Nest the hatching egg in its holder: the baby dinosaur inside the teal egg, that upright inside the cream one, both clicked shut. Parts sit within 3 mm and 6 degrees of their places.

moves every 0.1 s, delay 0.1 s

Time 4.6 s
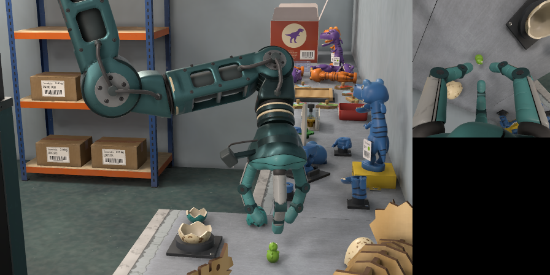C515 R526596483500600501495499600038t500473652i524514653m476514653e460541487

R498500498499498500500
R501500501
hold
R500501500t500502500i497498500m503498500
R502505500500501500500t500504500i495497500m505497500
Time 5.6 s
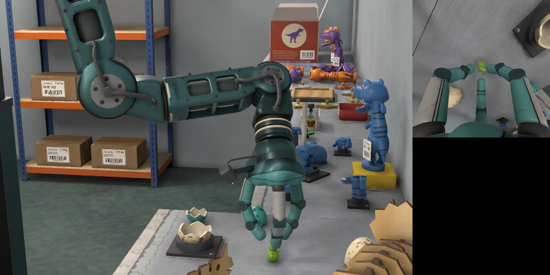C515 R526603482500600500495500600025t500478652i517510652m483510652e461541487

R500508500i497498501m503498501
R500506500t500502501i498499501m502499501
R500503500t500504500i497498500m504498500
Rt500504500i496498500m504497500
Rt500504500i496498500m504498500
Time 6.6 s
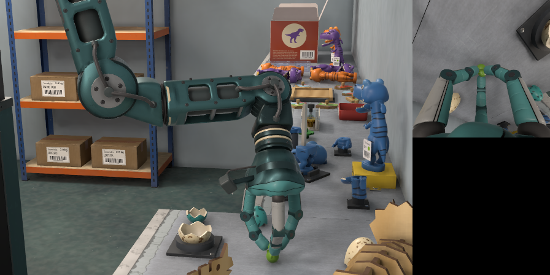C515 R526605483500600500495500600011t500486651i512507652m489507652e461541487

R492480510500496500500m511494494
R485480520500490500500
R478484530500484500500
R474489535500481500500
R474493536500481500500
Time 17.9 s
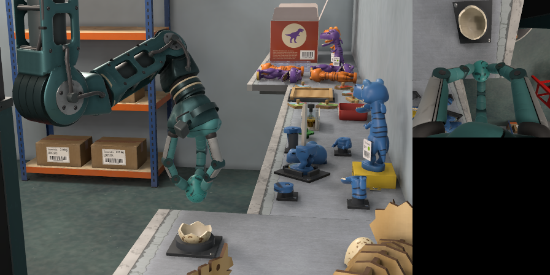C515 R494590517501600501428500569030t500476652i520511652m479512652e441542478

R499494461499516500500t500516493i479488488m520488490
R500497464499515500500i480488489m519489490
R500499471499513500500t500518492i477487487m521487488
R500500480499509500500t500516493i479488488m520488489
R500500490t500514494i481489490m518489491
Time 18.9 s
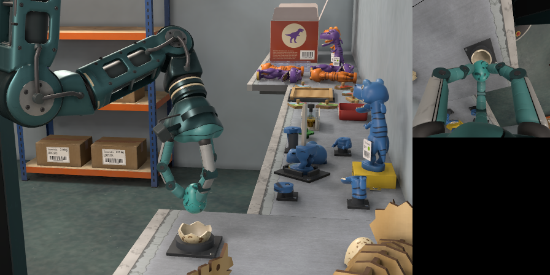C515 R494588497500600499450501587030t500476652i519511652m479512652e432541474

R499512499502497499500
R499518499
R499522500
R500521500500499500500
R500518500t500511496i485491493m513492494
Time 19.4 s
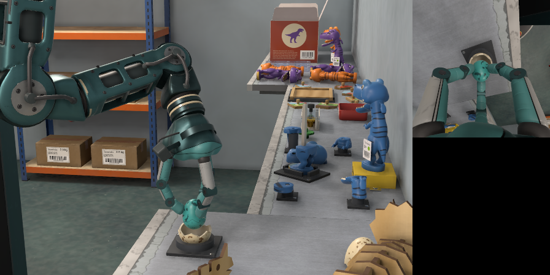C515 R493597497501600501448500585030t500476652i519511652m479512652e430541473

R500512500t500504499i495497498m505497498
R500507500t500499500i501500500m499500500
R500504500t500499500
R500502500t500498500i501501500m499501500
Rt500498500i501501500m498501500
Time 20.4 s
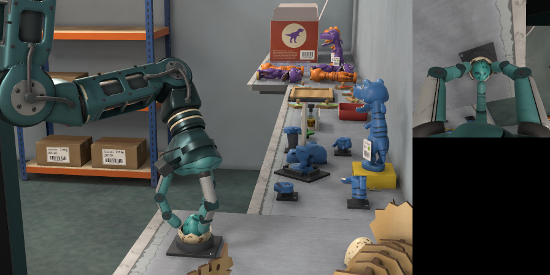C515 R493601497501600501447500585044t500470652i526515653m474515652e430541473

R505479498t500488500i511506500m489506500
R522478494t500487500i512507500m488507500
R538482489t500491500
R549488486
R551494485499501500500
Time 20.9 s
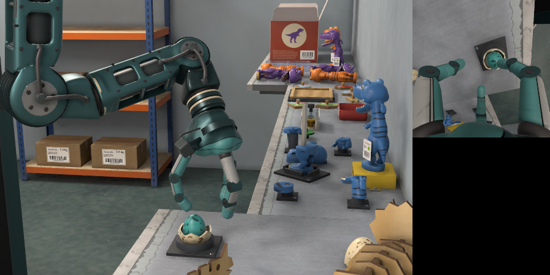C515 R507591493501600501447499585072t500455653i538522653m461522652e438542480

R552497484
R552498484
R551499484
R551500485
R551501485499501500500
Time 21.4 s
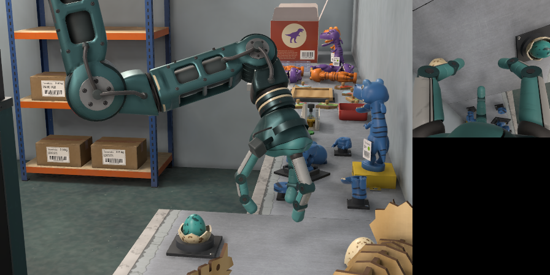C515 R534591485500600501448499585074t500455653i539522653m461523652e461541487

R551502485
R550503485
R547505486
R536508489
R523510493
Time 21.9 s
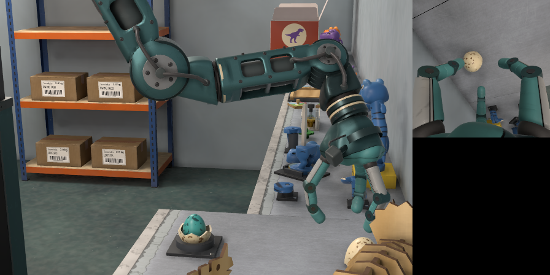C515 R559593478500600500449500586074t500455653i539522653m461523652e485532487

R510507497
hold
hold
hold
R499508501t500503500i497498500m502499500
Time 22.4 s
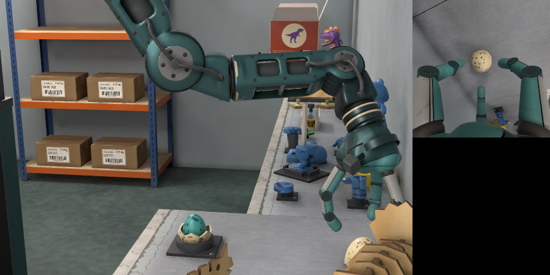C515 R562595478500600500449500586074t500455653i539522653m461523652e487531487

R500516501500501500500t500505500i495497500m504498500
R500520501t500505500
R500521500t500505500i495497500m504498500
R499520500t500505500i496498500m504498500
R500517500t500505500i495497500m504498500
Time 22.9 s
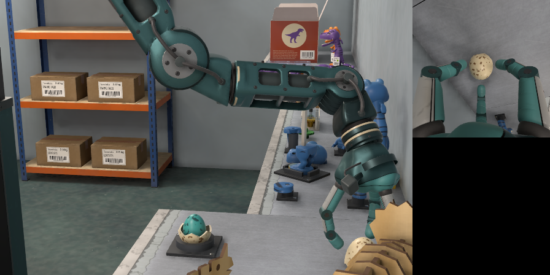C515 R562604478500600500450500586062t500461653i534519653m465520652e489530487

R500512500t500505500i495497500m504498500
R500508500t500505500i495497500m504498500
R500504500t500505500i495497500m504498500
R500502500t500501500i499500500m501500500
Rt500508497i489494496m510494497
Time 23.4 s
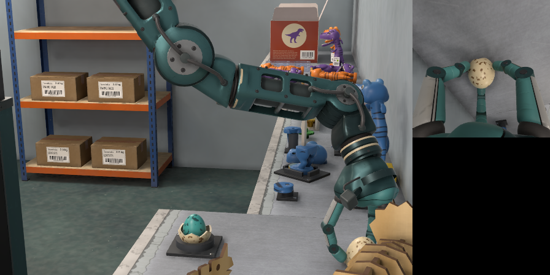C515 R562608478500600500450500586052t500467653i529517653m469518652e491529488

Rt500516494i479488490m520489492
R500501500t500523491i471484485m528484487
R500499500
R500496500m526485488
R498487500
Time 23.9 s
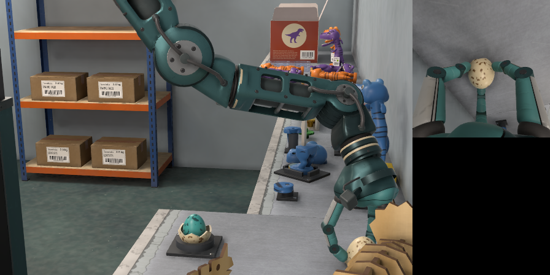C515 R562608478500600500450500586047t500469652i527516652m471517652e491529488

R494478502i473485487
R484472505500499500500
R472472508500498500500
R463476511500497500500
R459482513500497501500
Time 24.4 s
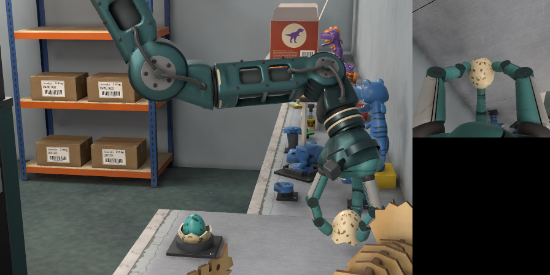C515 R551595481501600500448501585047t500469652i527516652m471517652e476536487

R456487513500497501500
R456491513500497501500
R456493513500497501500
R456494513500497500500
R455496513500497500500
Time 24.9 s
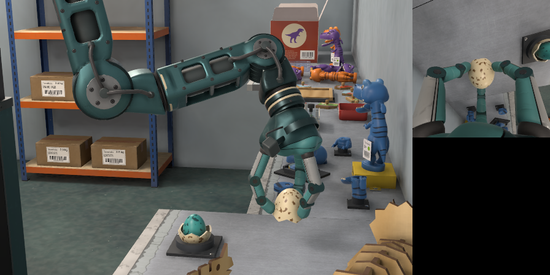C515 R528590488501600500443501582047t500469652i527516652m471517652e454542486

R455497513500497501500
R455498514500497501500
R456498513500497501500
R457499513501497501500
R458499512501497501500
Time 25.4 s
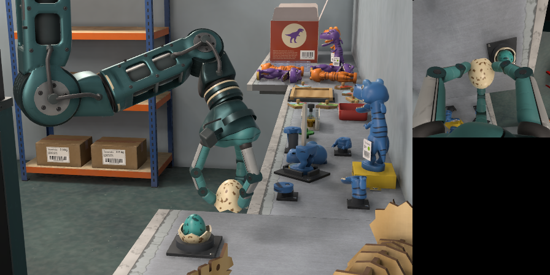C515 R505588494501600499439501579047t500469652i527516652m471517652e435542479

R466500510500497500500
R476500507500498500500
R488500504
hold
hold
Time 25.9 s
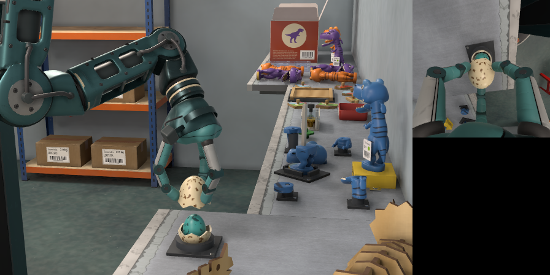C515 R494588497501600499436501577047t500469652i527516652m471517652e429540472

hold
R499507500501500501500
R499514499
R499519499
R500520499
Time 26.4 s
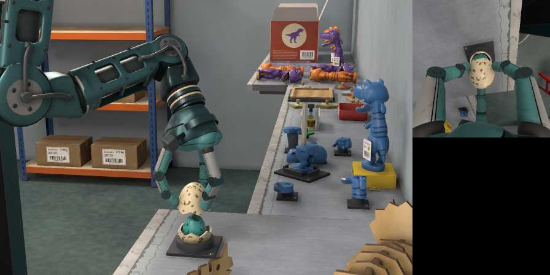C515 R493592497500600500436500577047t500469652i527516652m471517652e429540472

R500518500
R500515500
R500511500501499500500
R500508500
R500506500500500500500
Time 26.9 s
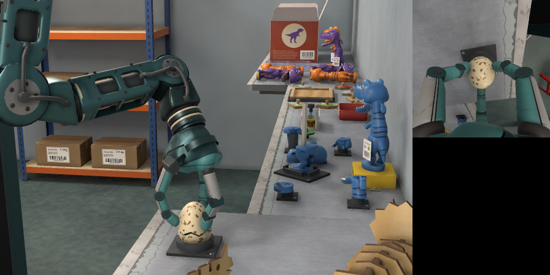C515 R493600497500600501436499577048t500469652i527516652m471517652e428540472

R500507500
R500510500
R500512500
R500514500
R500516500
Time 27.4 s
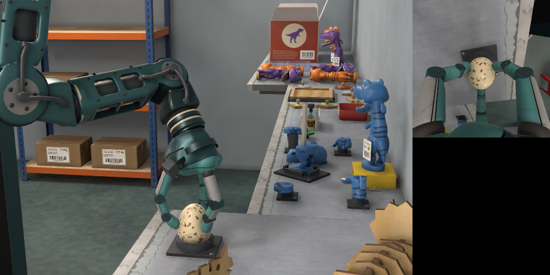C515 R493601497501600501436500577048t500469652i527516652m471517651e429540472

R500516500
R500515500
R503501500500500501500
hold
hold
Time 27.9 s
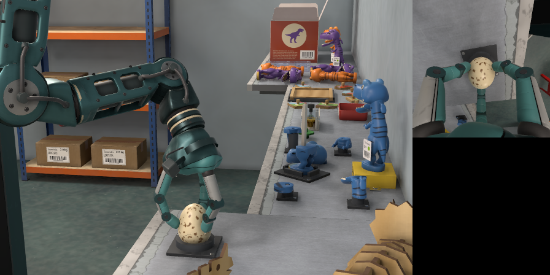C515 R494601497501600501436500577048t500469652i527516652m471517651e429540472

hold
hold
R501501501
hold
R500500500
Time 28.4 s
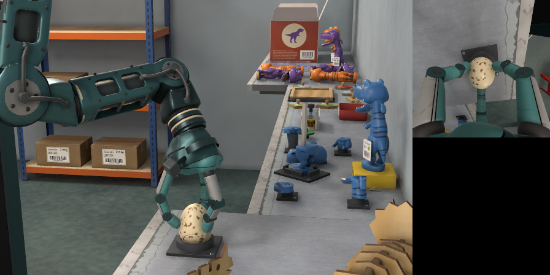C515 R494601497500600500436500577048t500469652i527516652m471517651e429540472

R500499500
R500498501
R501497501
R500496500
hold
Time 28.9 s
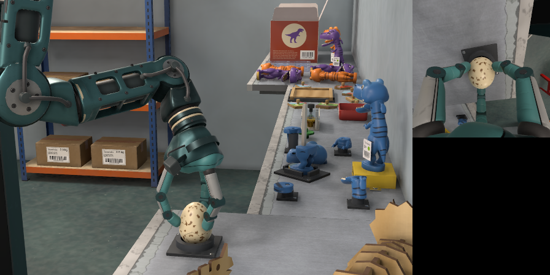C515 R494600497500600501436500577048t500469652i527516652m471517651e429540472

hold
hold
R500502500t500514495i482489492m517490493
R500503500t500503499i495497499m504497499
R499503500t500499500i501500500m499500500
R499502500t500499500i501501500m499501500
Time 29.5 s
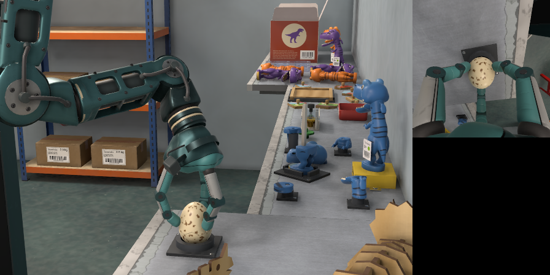C515 R494600497500600501436500577050t500468652i528516652m470517652e429540472

Rt500498500i501501500m499501500
R500498500t500501500i499500500m501500500
R500491500t500496500i504502500m497502500
R500483500t500490500i509505500m491505500
R500474500t500484500i514508500m486508500
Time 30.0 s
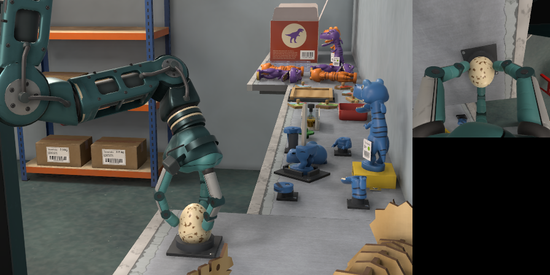C515 R494599497500600501436500577053t500466652i530517652m468518652e428540472

R498469500t500487500i512507500m489506501
R495467501m494503500
R491469502m499501500
R489477502
R490485502500500500500
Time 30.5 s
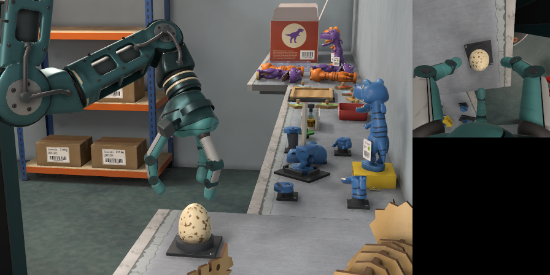C515 R491583497501600501436500577084t500450652i544525652m456525652e429540471

R494493501
R498498500
hold
hold
hold
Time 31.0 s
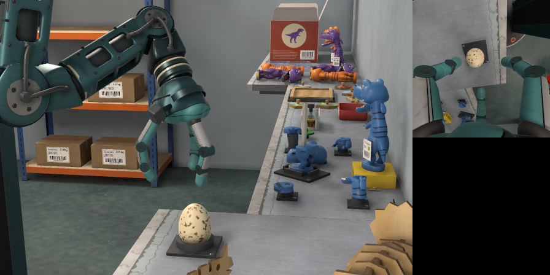C515 R489579498501600501436500577085t500450652i544525652m456525652e429540470

hold
hold
hold
hold
hold
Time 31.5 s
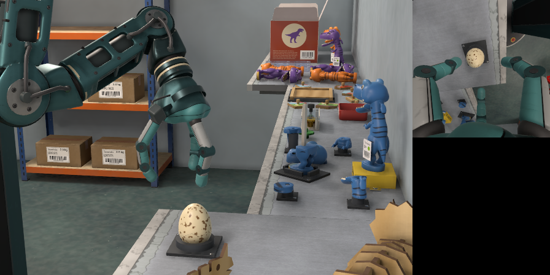C515 R489579498501600501436500577085t500450652i544525652m456525652e429540470

done
